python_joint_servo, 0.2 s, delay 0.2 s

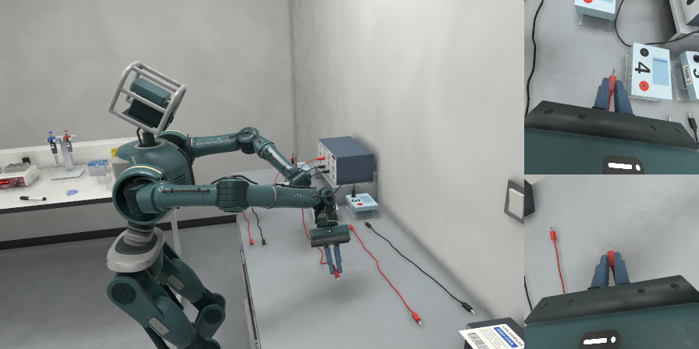R joints 100 26 -120 64 74 -91 -53, 603 -347 84, 8 -64 -77, -100 -4 -7, 11. L joints 98 -3 -119 59 86 -105 -38, 546 115 83, 7 69 -72, 100 -9 1, 11. Torso joints 366. Base. Camera 443 -1393 765, -3 94 -34, 100 1 -6
right.servo_j([1.744, 0.462, -2.090, 1.123, 1.294, -1.588, -0.923])
right.gripper.move(0.011)
left.servo_j([1.718, -0.048, -2.074, 1.037, 1.499, -1.834, -0.657])
left.gripper.move(0.011)
torso.move(0.366)
base.move(0.000, 0.000, 0.000)

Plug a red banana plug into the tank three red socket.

right.servo_j([1.919, 0.574, -1.954, 1.169, 1.445, -1.647, -0.758])
right.gripper.move(0.000)
left.servo_j([1.929, 0.073, -2.022, 1.316, 1.393, -1.711, -0.967])
left.gripper.move(0.000)
